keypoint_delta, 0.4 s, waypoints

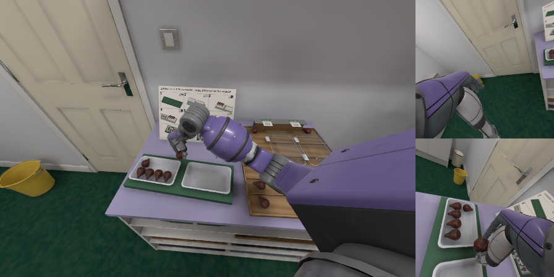R -112 436 387, 6 100 -5, -74 8 66, 19, tips 15 22 124, 15 69 125, 7 45 63, -10 43 56. L -546 179 -119, 0 100 0, 57 0 -82, 96, tips 15 12 123, 21 -106 124, 4 -106 125, -13 -107 122. Base. Head -34 42. Camera 1360, 0 68 74, 100 0 0

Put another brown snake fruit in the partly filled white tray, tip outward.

R404529519483501506511499490t500511498i502490498m500500500r500500500 L500500500500500500500500500 E501500
